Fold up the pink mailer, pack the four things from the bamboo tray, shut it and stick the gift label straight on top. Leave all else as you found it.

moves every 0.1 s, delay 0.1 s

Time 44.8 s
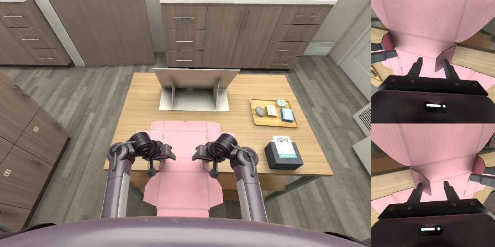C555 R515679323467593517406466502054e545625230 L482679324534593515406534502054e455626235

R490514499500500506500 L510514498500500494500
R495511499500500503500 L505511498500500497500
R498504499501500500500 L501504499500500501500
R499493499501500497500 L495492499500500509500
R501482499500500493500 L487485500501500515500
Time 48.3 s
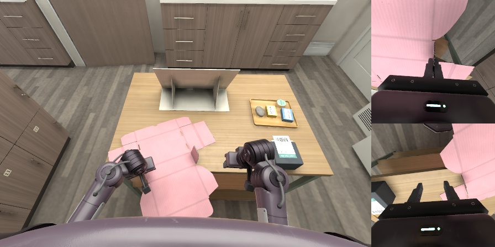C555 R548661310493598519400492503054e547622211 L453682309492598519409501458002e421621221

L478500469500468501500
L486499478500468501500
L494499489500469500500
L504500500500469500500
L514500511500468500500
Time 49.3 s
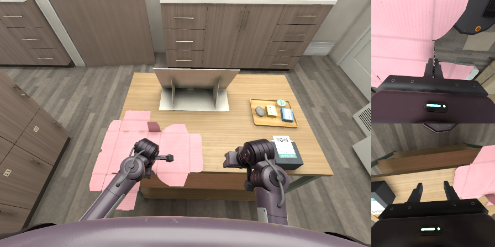C555 R547662310493598519400492503054e547622211 L458682313479598499503500400002e425624231

L513498523501493499500
L506499511
L501499503501499500500
hold
L500499499500500500500
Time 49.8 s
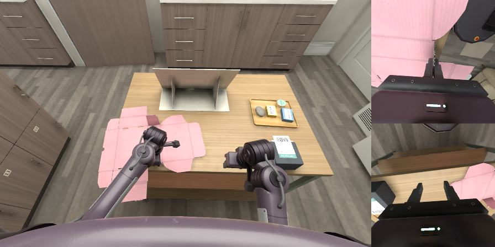C555 R547661309493598519400492503054e547622210 L462682322479598498513501401002e432625243

hold
L500501499
L500503499500500500540
L500502499500500500540
L500500499500500500540
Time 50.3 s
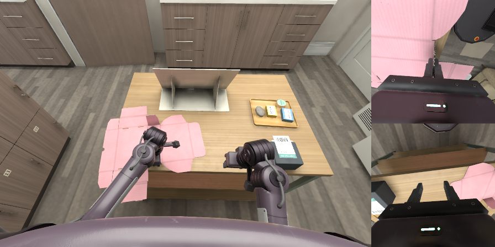C555 R547661309493598519400492503054e547622210 L462683322479598497513500401002e432625243

L500499499500500500540
L500499499500500500540
L500499499500500500534
hold
hold
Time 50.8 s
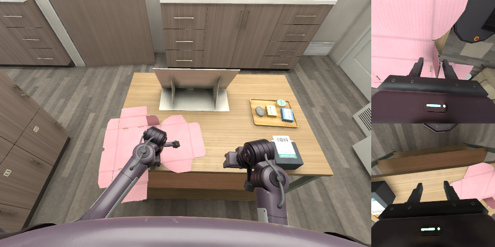C555 R547661309493598519400492503054e547622210 L462682322479598497513500401055e432625243

L500495499
L500476499
L500455499500501500500e501500502
L500448499501504500500e502500502
L499453497501510500500
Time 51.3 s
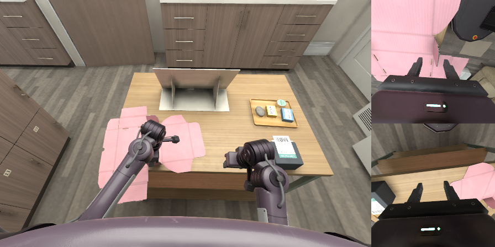C555 R547661309493598519400492503054e547622210 L462669322480598498512501401055e432625243

L497469495501521500500
L496486494501531500500
L497497493501535500500
L497500493502536500500
L497502493502536499500
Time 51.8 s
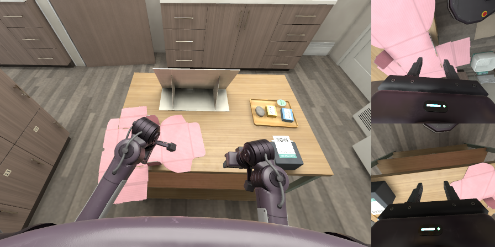C555 R547662309493598519400492503054e547622210 L461658320482598511462503407055e430625237

L497503492502535499500
L498503492502535500500
L499503492502536500500
L499503492502536499500
L499503492502535499500
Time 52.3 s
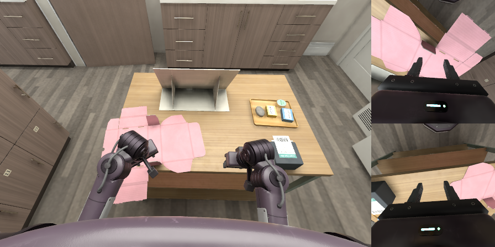C555 R547661310493598519400492503054e547622211 L460660316496597522412507453055e433624222

L499503492502535500500
L499503492502533500500
L499502494501520500500
L500500497500507500500
hold
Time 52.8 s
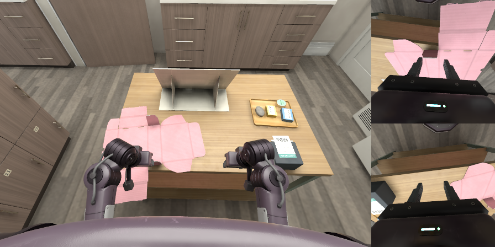C555 R547662310493598519400492503054e546622211 L459662313509597524400509503055e453622213

hold
hold
hold
hold
Le493500498
hold
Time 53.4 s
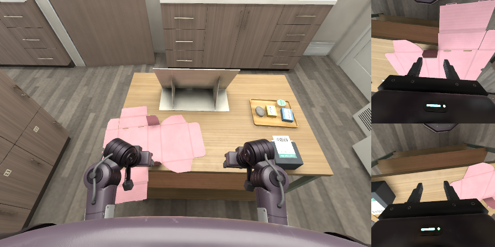C555 R547662310493598519400492503054e547622211 L459661313509597524400509503055e454622213

L499500499
hold
hold
hold
B502504500
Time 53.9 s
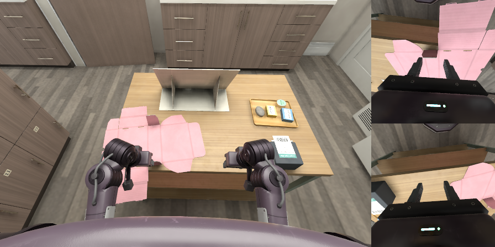C555 R547662310493598519400492503054e547622211 L459662313509597524400509503055e453622212

B507514500
B513526500
L495501501500500500500 B519537501
B523546501
B526552501
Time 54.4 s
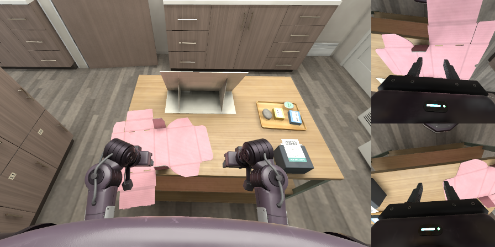C555 R546662310493598519400492503054e548623210 L458661313508597524400508503055e453622212

L500500500 B527554500
B526553500
B524550501
B521544501
B517534500
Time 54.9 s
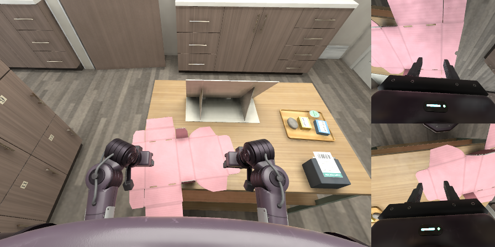C555 R548661309493598519400492503054e550622209 L460662312509597524400508503055e455622210

B512523500
B506511500
B501506500
B500513500
B500526500
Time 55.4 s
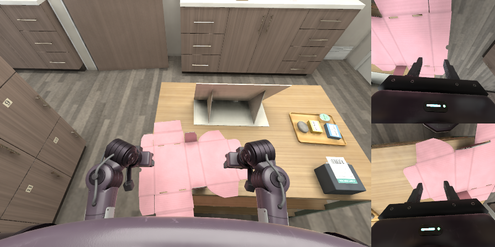C555 R548662309493598519400492503054e546622210 L459661312508597524400508503055e451622211

B500539501
B500548501
B501554501
B501555501
B501554501
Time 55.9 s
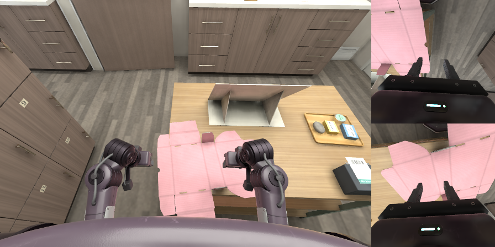C555 R547661310493598519400493503054e551622211 L459662313509597524400508503055e456622212

B500550500
B500543500
B500533501
B501521501
B500509500
